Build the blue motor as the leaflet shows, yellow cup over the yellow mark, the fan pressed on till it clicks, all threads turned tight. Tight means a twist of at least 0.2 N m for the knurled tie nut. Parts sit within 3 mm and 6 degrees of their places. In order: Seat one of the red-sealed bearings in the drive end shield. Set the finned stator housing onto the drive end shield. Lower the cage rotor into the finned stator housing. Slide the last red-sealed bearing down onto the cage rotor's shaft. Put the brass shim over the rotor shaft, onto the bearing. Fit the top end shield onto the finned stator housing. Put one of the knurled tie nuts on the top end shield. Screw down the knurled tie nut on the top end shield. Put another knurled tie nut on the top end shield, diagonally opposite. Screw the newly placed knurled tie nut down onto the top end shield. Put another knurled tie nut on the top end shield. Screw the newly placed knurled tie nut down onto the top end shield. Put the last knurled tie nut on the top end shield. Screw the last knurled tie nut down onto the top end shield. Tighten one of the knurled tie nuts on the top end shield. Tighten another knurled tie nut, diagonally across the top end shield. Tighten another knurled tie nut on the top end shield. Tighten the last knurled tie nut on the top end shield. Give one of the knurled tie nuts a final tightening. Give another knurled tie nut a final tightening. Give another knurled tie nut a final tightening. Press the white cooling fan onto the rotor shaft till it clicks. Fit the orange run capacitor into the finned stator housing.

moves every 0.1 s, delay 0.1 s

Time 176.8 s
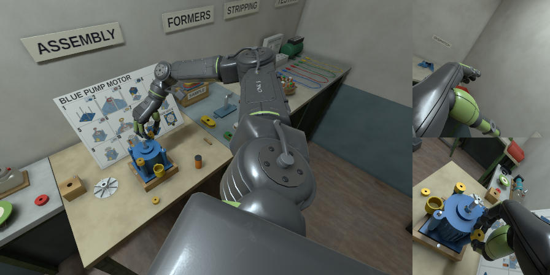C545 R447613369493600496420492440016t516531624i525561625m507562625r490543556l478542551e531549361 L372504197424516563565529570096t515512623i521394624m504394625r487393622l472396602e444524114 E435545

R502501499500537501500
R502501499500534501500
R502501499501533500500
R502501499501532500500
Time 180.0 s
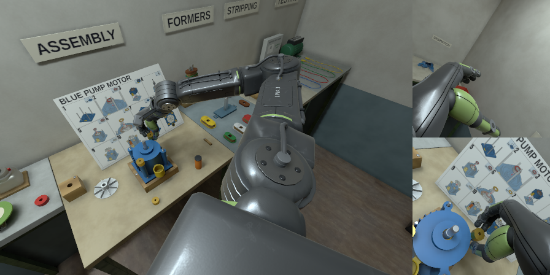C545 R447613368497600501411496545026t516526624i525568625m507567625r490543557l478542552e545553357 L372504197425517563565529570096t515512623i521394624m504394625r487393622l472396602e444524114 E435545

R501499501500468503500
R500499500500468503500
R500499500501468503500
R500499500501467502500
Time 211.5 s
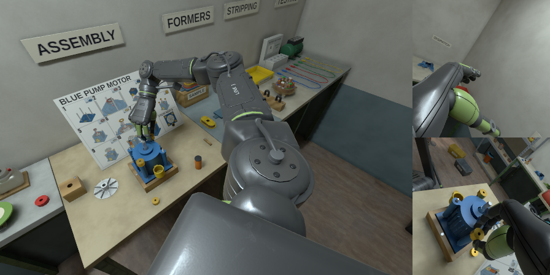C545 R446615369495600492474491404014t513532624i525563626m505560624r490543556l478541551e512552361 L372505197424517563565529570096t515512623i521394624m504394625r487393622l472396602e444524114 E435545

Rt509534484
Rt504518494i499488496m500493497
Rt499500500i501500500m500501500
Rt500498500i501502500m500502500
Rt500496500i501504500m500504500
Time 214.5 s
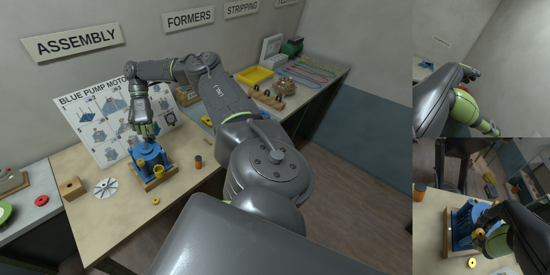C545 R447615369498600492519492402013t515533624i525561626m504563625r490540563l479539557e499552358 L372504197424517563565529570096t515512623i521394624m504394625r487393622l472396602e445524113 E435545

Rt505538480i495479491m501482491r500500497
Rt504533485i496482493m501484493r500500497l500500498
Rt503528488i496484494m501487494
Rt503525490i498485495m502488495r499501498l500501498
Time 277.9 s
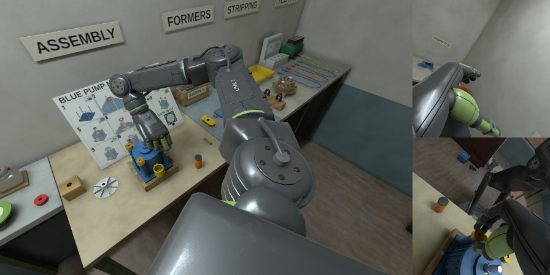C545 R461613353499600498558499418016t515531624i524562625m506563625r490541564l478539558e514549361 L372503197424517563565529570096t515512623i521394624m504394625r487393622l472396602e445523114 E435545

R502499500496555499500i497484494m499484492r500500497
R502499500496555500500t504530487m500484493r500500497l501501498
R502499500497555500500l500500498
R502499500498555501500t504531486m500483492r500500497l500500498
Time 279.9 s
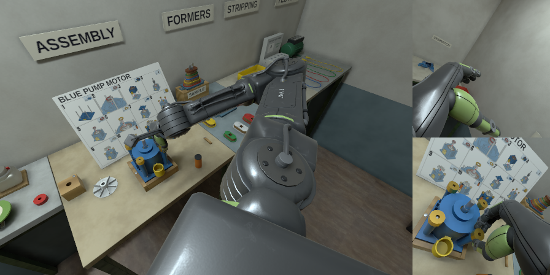C545 R461613352496600506453493588016t515532623i524563625m507563625r490543556l478542551e549554356 L372502197424516563565529570096t515512623i521394624m504394625r487393622l472396602e445522114 E435545

R500499501499554499500t503530487e429486512
R500499501497556499500
R501498501497549500500t503532486i497482493e457492501
R501499501498529500500t503531486i497483494
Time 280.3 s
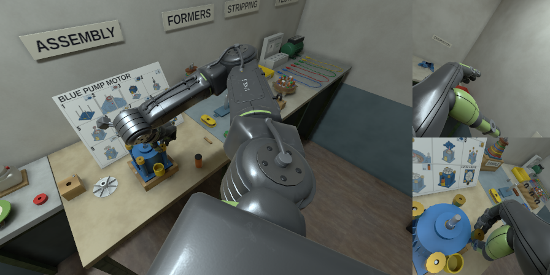C545 R461612352500600503531497595015t515532624i523562625m506562625r490543556l478542551e521548361 L372502197424517563565529570096t515512623i521394624m504394625r487393622l472396602e446522114 E435545

hold
Rt503530487i498484494
hold
R501499500500499500500t501520493i499489496m500490495
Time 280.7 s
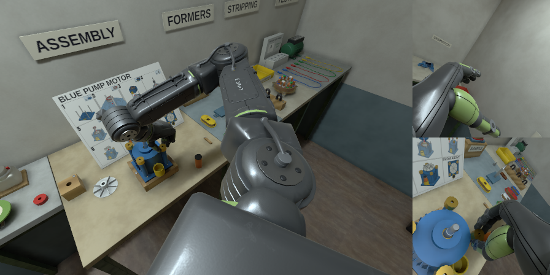C545 R461613352501600502546498589015t516531624i524562625m506562625r490543556l478542551e514547361 L372502197424517563565529570096t515512623i521394624m504394625r487393622l472396602e445523114 E435545

R501499500500496500500t500505499i499498499m500498499
R501499500501488500500t500499500i499502500m500502500
R501499499502468500500t500497500i499504500m500504500
R502500499503451500500t499497500i499504500
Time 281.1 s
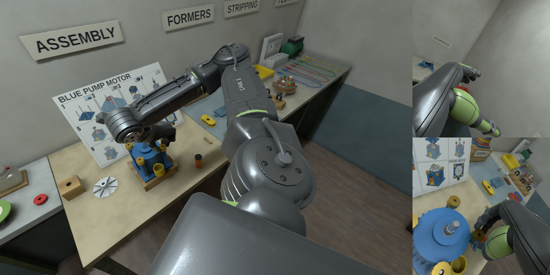C545 R461613352501600503532497595019t516529624i523564625m506564625r490543556l478542551e516547361 L372502197424517563565529570096t515512623i521394624m504394625r487393622l472396602e445522114 E435545

R503500499503444500500
R503499499501444500500i500501500m500501500
R502499500500447501500t500499500r500499502l500499501
R501499500500451501500m500501500r500500504l501498505
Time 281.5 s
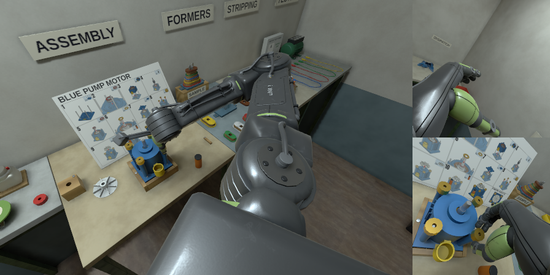C545 R461613352497600506454493588025t515527624i523567625m506566625r490543556l478542551e540552358 L372502197425516563565529570096t515512623i521394624m504394625r487393622l472396602e445523114 E435545

R501499500500455501500r500499504l500499503e550513474
R500499501500460501500l500499502
R500499501500464501500r500500502l501498503
R500499501499466501500i501500500r500500502
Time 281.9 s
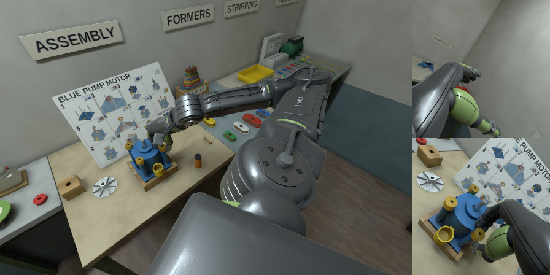C545 R461612352493600504407492537025t515527624i523567625m506567625r490542561l478540555e563556348 L372502197424516563565529570096t515512623i521394624m504394625r487393622l472396602e445522114 E435545

R500499501499467501500
R500499502500467501500r500500502l500500501e498500501
R500499501500467501500r500500502l500501501
R499499500500464500500
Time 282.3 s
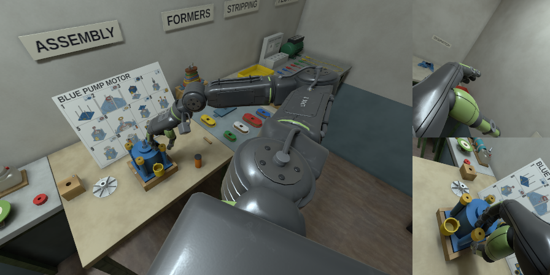C545 R461612353491600500401491495026t515527624i524567625m506567625r490542563l479538558e564556347 L372502197424516563565529570096t515512623i521394624m504394625r487393622l472396602e445522114 E435545

R499499500500462500500r500499501l500501501
R499499500500460501500r500499501l500500501
R499499500500453501500
R499499500500446500500r500499501
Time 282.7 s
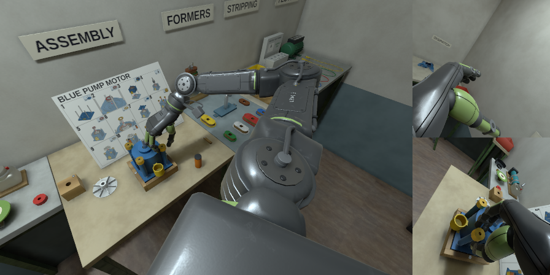C545 R461612353492600496419491442026t515527624i524567625m506567625r490541564l478539559e556554352 L372502197424516563565529570096t515512623i521394624m504394625r487393622l472396602e445522114 E435545

R498499500500443500500r500499501
R498499499501442500500e439488516 Le500500500
R498499498503442499500r500500501
R499498498505442500500
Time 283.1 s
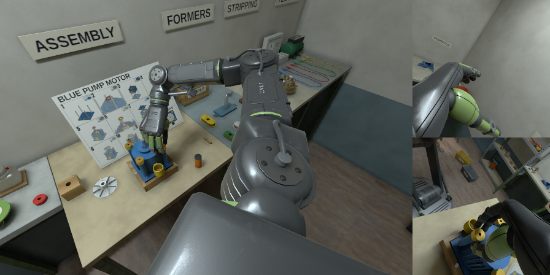C545 R460612353496600493491493401026t515527624i524567625m506567625r490540565l478539559e533550360 L372502197424517563565529570096t515512623i521394624m504394625r487393622l472396602e445522114 E435545

R501500497505443500500e456492501
R501499498505442501500
R501498499503443501500
R501499499501448501500e477493497
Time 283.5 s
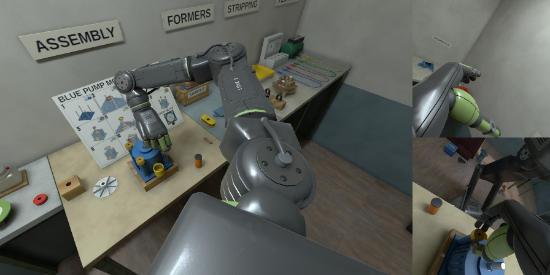C545 R461612352498600499577501436026t515527624i524567625m506567625r490540566l478539559e511547361 L372502197424517563565529570096t515512623i521394624m504394625r487393622l472396602e446522114 E435545

R501499499501469500500
R501499499501490500500
R501499500500499500500
hold
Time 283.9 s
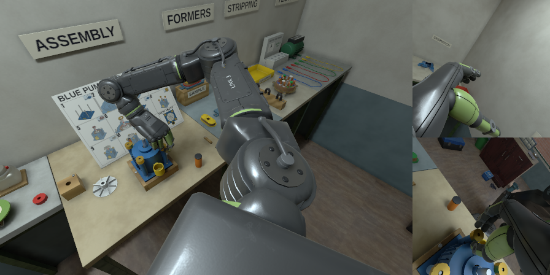C545 R461611352498600499591502459026t515527624i524567625m506567625r490540566l478539559e508544360 L372502197424517563565529570096t515512623i521394624m504394625r487393622l472396602e446522114 E435545

hold
R501500499500503500500t500504500i500495500m500495500
R501499499500506500500
R501499500500513500500i500495500m500495500
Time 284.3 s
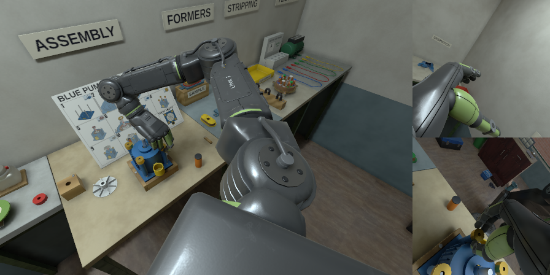C545 R461612352498600499590501457022t515528624i524565625m506565625r490540566l478539559e508544360 L372502197424517563565529570096t515512623i521394624m504394625r487393622l472396602e446522114 E435545

R501499500500521500500t500499500i499499500m501500500
R501499500500535500500t502521493i498490496m500490495r500500499l501500499
R501500500499547499500t506541480i496479492m499480490r500500497l501501498
R501500501497554499500t509552466i496472486m498473484l501501497e530506502
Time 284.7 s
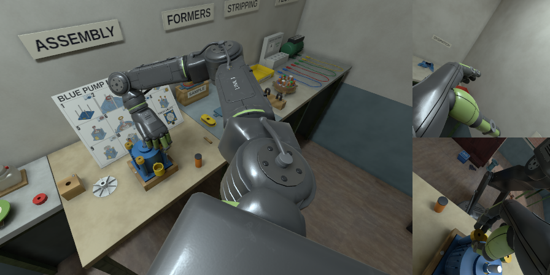C545 R460612353499600498557500418016t514531623i524562625m506563625r490540565l479539558e514547361 L372502197424517563565529570096t515512623i521394624m504394625r487393622l472396602e446522114 E435545

R502499501496555499500t509550467m498474485r500500497
R502499500496555500500i496471487m499473485r500500497l500500498
R502499500497555501500t509547470i497472487m499474485l500500498
R502499499498555501500t508543475i497475489m499476487r500500497l500500498
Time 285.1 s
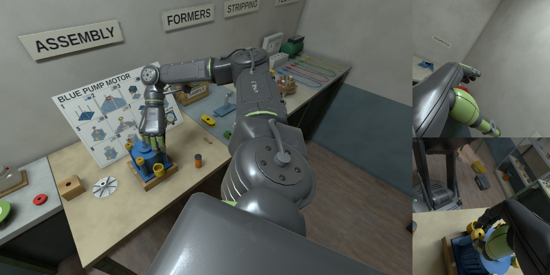C545 R461612353497600494488493401014t514533623i523563625m505563625r490540562l479540556e527550361 L372502197424517563565529570096t515512623i521394624m504394625r487393622l472396602e445522114 E435545

R502499498499554500500t507537481i497478491m500480490l500501498
R501500498500552500500t505530486i497482493m500483492r500501497l500501498
R501500498500551500500t506524491i495486495m500486494l500501498e546509478
R501500498500545500500t505518494i496489496m500489496r500501497l500501498
